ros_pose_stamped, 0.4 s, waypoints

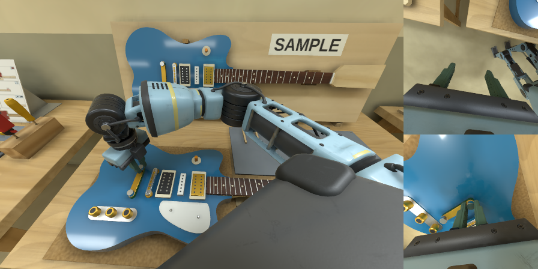R 495 2 918, -1 0 -100, 58 -81 0, 16. L 354 400 1031, 0 0 -100, -59 -81 0, 70. Base. Head -32 45. Camera 187 -43 1302, 60 -37 -71, -53 -85 0
right_pose: {position: {x: 0.4950, y: 0.0024, z: 0.9178}, orientation: {x: -0.953, y: -0.304, z: 0.003, w: 0.001}}
right_gripper: {position: 0.0160}
left_pose: {position: {x: 0.3543, y: 0.3997, z: 1.0313}, orientation: {x: -0.950, y: 0.312, z: 0.002, w: 0.001}}
left_gripper: {position: 0.0695}
base: {forward: 0.0000, left: 0.0000, turn_left: 0.000}
head: {pan: -0.557, tilt: 0.785}

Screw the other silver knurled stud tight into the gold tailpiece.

right_pose: {position: {x: 0.4959, y: 0.0019, z: 0.9178}, orientation: {x: -0.985, y: 0.172, z: 0.003, w: 0.000}}
right_gripper: {position: 0.0004}
left_pose: {position: {x: 0.3545, y: 0.3996, z: 1.0315}, orientation: {x: -0.950, y: 0.312, z: 0.002, w: 0.002}}
left_gripper: {position: 0.0691}
head: {pan: -0.555, tilt: 0.785}
